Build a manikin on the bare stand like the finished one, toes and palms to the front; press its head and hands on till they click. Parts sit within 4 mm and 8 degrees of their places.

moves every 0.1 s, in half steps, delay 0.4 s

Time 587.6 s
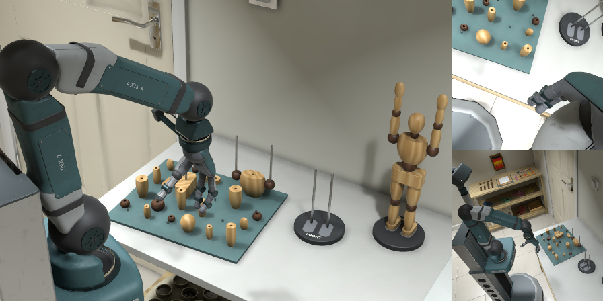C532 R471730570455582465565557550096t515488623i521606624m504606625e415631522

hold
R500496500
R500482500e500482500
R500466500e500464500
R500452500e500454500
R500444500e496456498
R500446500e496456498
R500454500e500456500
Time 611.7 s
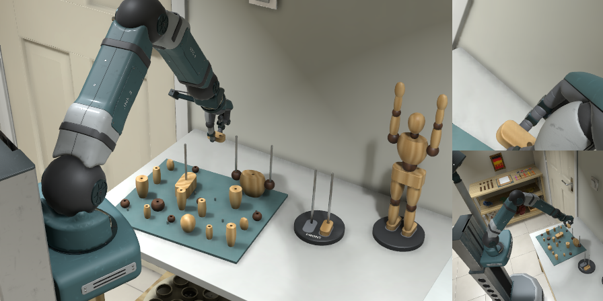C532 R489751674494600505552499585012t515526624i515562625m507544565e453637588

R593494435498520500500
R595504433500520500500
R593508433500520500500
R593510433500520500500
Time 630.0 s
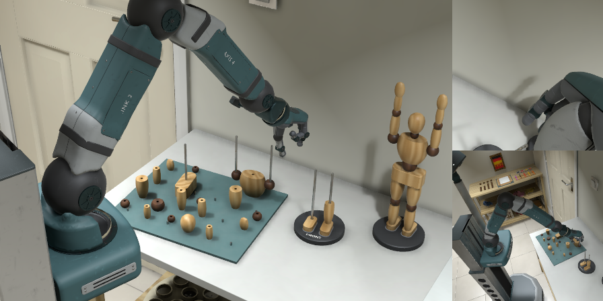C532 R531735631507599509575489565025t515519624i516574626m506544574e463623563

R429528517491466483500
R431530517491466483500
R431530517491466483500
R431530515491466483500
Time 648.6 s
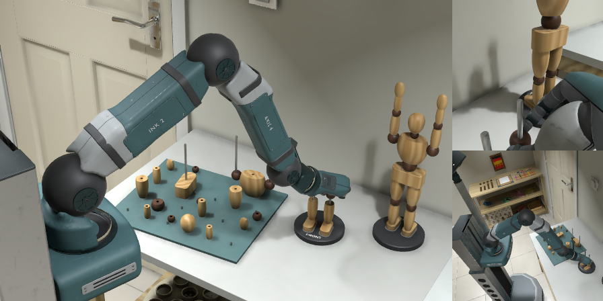C532 R558765625508578562599500487011t515528625i515562625m507545563e488649570

hold
R500500500t500507499i501494499
R500496500t500502500i500498500
R500492500t500499500i500501500
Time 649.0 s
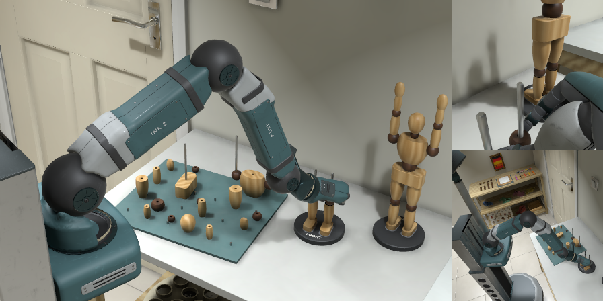C532 R558769625508578563599500487011t515528625i515562625m507545563e489653571

R500486496t500497500i500503500
R490470477498500500500t500495499i500505499
R479454460492498499500t500493499i500508499m500501503
R465456463484490499500t500496500i500506500m500500506
R454472478478482500500t500499500
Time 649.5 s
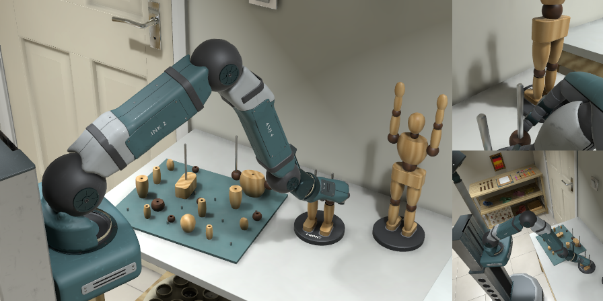C532 R558768625508578563599500487012t515527625i515563626m507545563e489652571

R448492498476476500500m499500506
R449502512476474500500m499499505
R450512520476472500500m500500502
R454516525476470500500m500500502
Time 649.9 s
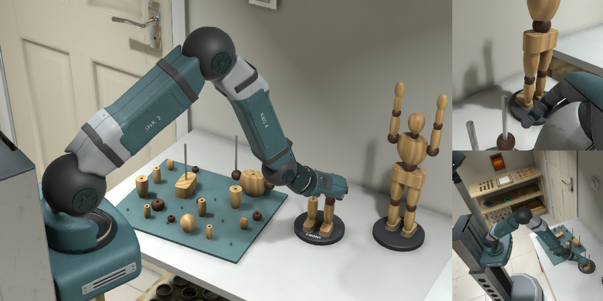C532 R554761619507581558599499489022t515521624i515571625m507545566e485643566

R454518527478470500500m500500502
R454520529478470500500
R454522531480470500500
R456524531480470500500
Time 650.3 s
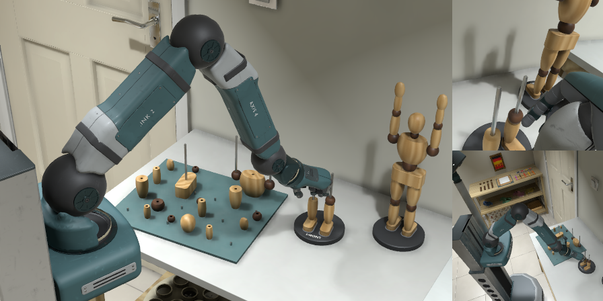C532 R543761619498590544600498507021t515522624i515572626m506544572e480639567

R456524529480470500500
R456524531480468498500
R456526531482468499500
R454532531482468499500
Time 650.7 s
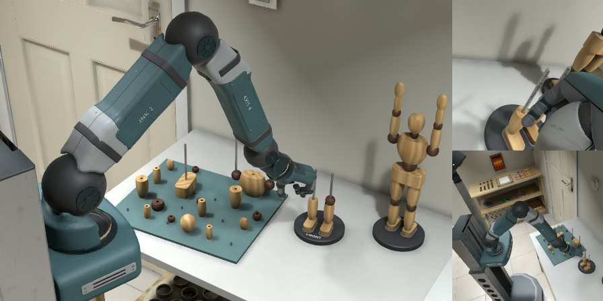C532 R534765624491596528596501529021t515522624i515572626m506544574e478639571

R454536529482468499500
R458538527484470499500
R462544523486474499500
R470548520490480499500
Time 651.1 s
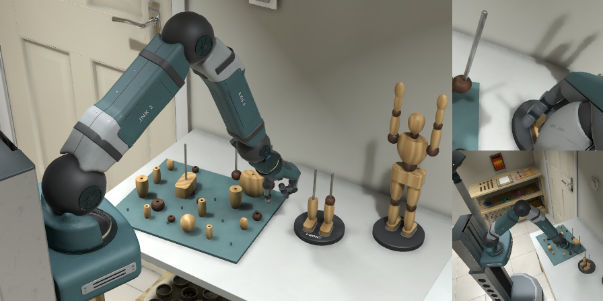C532 R525771629487598511587506549021t515522624i515572626m506544574e476642576

R483532511494488500500
R494512504
hold
hold
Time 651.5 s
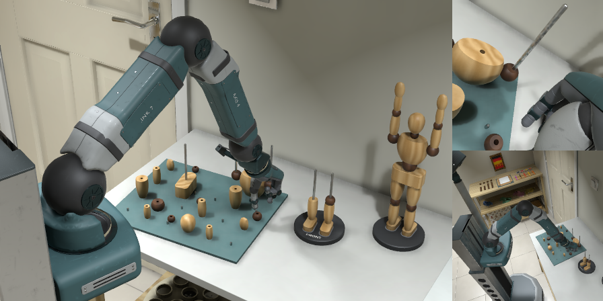C532 R516779634487599497575512565021t515522624i515572626m506544574e475647583

R500502502t500498500i500502500
R500506500
R500512500
R500518500
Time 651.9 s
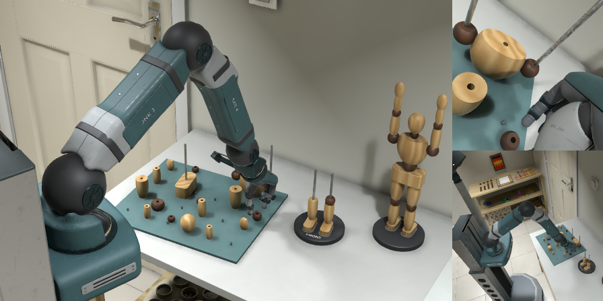C532 R514783635487599493571514569021t515522624i515572626m506544574e475650585

R500520500
R500520500
R500512500
hold
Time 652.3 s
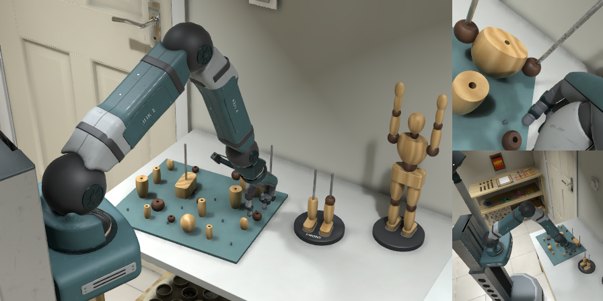C532 R514785635487599493571514569024t515520624i515574626m506544574e475651586

hold
Rt500505500i500495500
hold
Rt500505500i500495500
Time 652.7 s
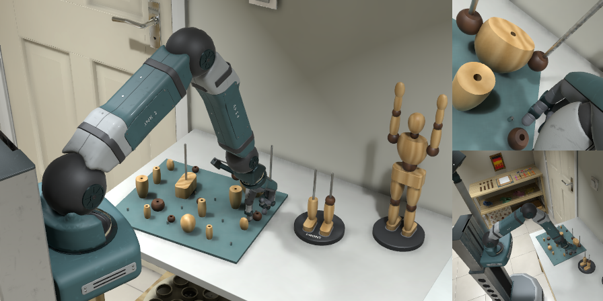C532 R514788635487599493571514569024t515520624i515574626m506544574e476654587

Rt500504500i500494500
Rt500503500i500494500
Rt500503500i500494500
Rt500504500i500494500
Rt500499500i500498500
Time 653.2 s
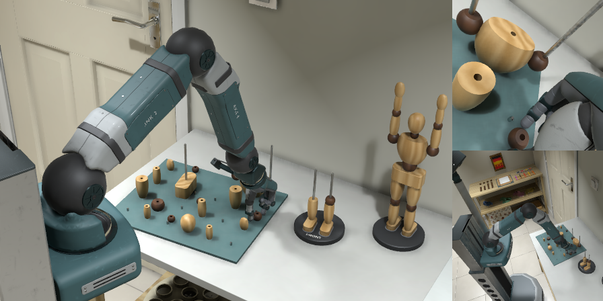C532 R514788635487599494571514569017t515524624i516569626m506544574e476654587

Rt500503499i500495498
Rt500508498i501492497m500500497
hold
Rt501509498m500500497
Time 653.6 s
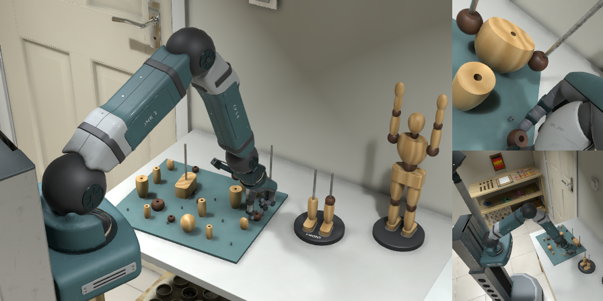C532 R514788635487599494571514569012t515527624i515563626m506544574e476654587

Rm500500497
Rm500500497
Rm500500497
hold
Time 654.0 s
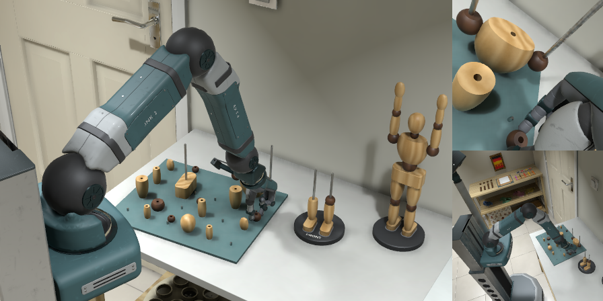C532 R514788635487599494571514569010t515527624i516561625m506544572e476654587

R500496500m500500497
R500482500
R504450498
R510420497500502500500t500503500m500500497
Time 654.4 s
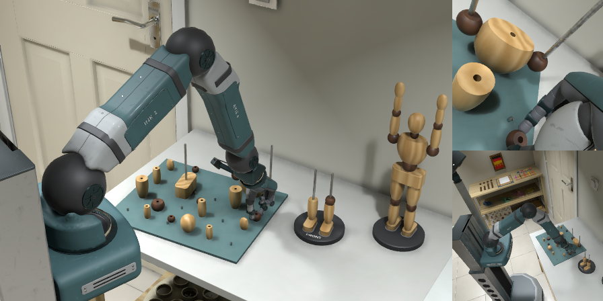C532 R514788635487599494571514569009t515528624i516561625m506544569e476654587

R522402496500504500500t499501500i500498500
R533404494500506500500t499499502i500502502m500499509
R537424495500506502500t499500501i499502502
R522462496t500502501i500500501
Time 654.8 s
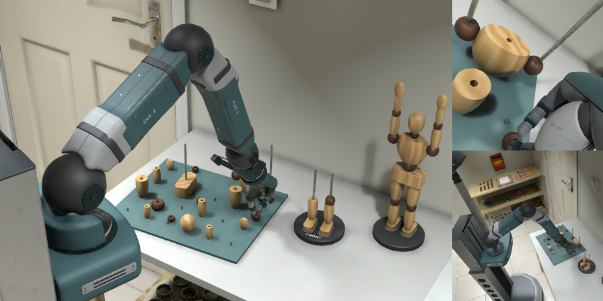C532 R514784635487599494571514569001t516534623i516556624m506544566e475650585

Rt500504500i500496500
R502502500500500500500t500504500
R500500500t500504500i501496500
R496504500t499492500i499505500
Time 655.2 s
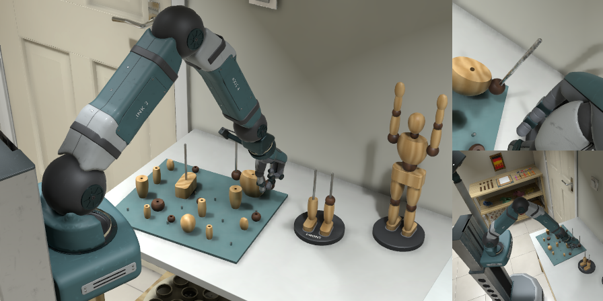C532 R520765634487599494574514566001t515534624i516557625m506543571e471638578

R484524501502502502500t500485500i499517500
R472546502504504504500
R468566502504506504500t500492500
R472574500504504502500
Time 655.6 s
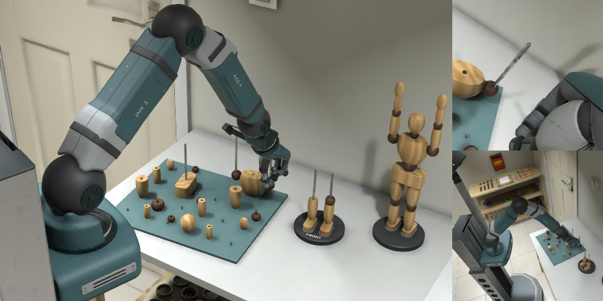C532 R521764634487599494574514566000t515538624i516553625m506543574e471638577

R482570499
R490554499502502500500
R496528502
hold
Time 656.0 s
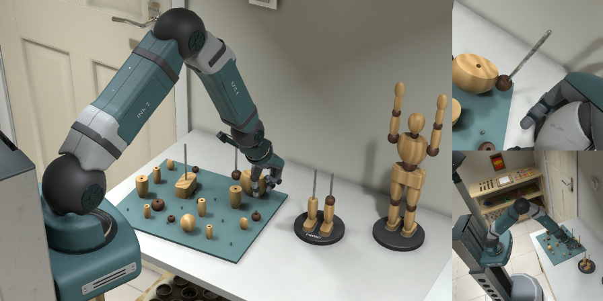C532 R516772635485599496575514564017t515524624i516569625m506543574e472642580

R500500500500500500500
hold
R500502500
R500512500
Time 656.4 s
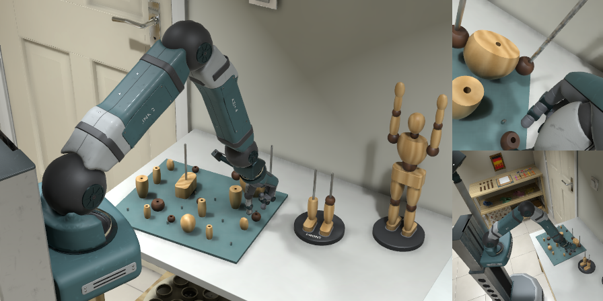C532 R513783635484599498576514563019t515523624i515570625m506543574e475649585

R500522498
R500526498
R500520500
R500512500
R500504500
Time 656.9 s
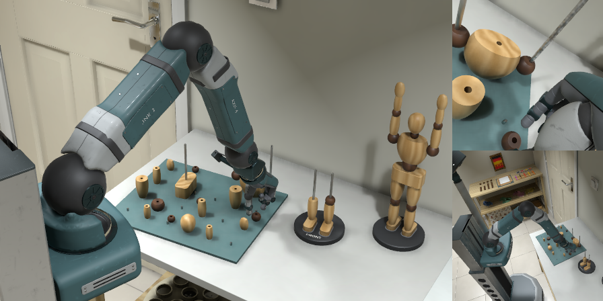C532 R513784635484599498576514563019t515523624i515570625m506543574e475650585

hold
hold
Rt500506500i500495500
hold
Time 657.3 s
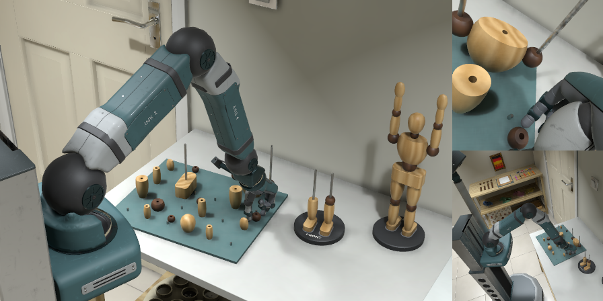C532 R513788635484599498576514563019t515523624i515570625m506543574e477653586

Ri500495500
Rt500504500i500495500
Rt500501500i500497500
Rt500503499i500496499
Rt501507498i501493498m500500497
